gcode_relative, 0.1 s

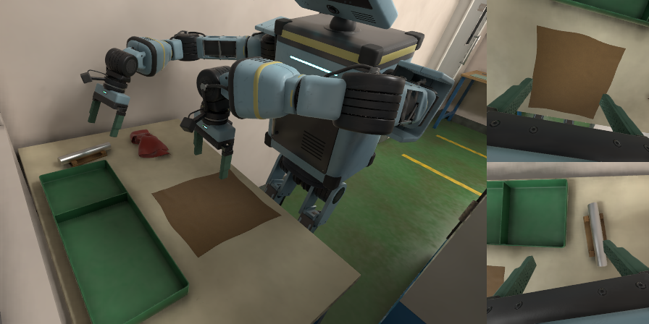R 585 -379 998, 41 11 -91, 26 -97 0, 110. L 431 4 1050, 0 0 -100, 0 -100 0, 110. Base. Camera 790 492 1465, -58 -60 -55, -77 62 15

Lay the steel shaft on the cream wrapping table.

T1 G91 G1 X-5.4 Y-4.3 Z1.3 A-0.3 B1.2 C-0.9 S110.0
